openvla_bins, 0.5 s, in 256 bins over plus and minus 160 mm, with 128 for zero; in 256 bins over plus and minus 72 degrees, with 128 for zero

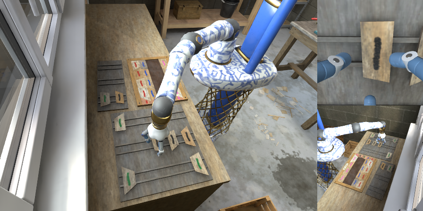R -10 169 841, -10 65 76, 96 26 -10, 67, tips 0 -36 147, 31 18 147, -45 26 147. Base. Camera 781, 10 -65 -76

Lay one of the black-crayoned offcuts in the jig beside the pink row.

134 133 138 128 128 128 120 128 128 128 128 128 128 128 128 128 128 128 128
